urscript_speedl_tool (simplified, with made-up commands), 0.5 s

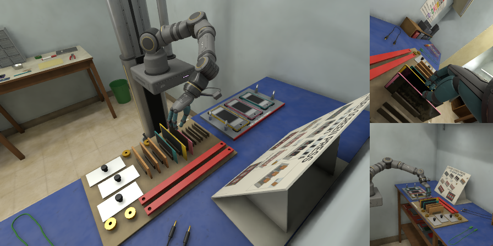R -57 401 464, -20 97 -15, -77 -25 -59, 12, tips 13 27 104, 20 52 105, 5 51 105. Base. Camera 1288, -6 64 76, 100 9 0

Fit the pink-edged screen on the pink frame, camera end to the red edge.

speedl(in_tool([-0.001, -0.016, 0.062, -0.01, 0.01, 0.02]), a=5)
rq_move(218)
set_thumb([0.000, 0.000, 0.000])
set_index([0.000, 0.000, 0.000])
set_middle([0.000, 0.000, 0.000])
set_base([0.000, 0.000, 0.000])
